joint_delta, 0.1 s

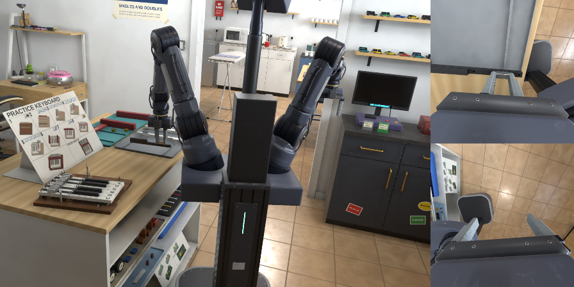R joints 32 -9 2 104 -18 75 -27, 287 -426 1108, 0 0 -100, 0 -100 0, 110. L joints 3 7 -26 131 -21 36 -31, 280 336 924, -1 -4 -100, -32 -94 4, 27. Torso joints 536. Base. Camera -1342 222 1544, 93 -8 -35, -6 -100 8

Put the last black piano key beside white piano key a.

L492410495483485600572473 B500500500
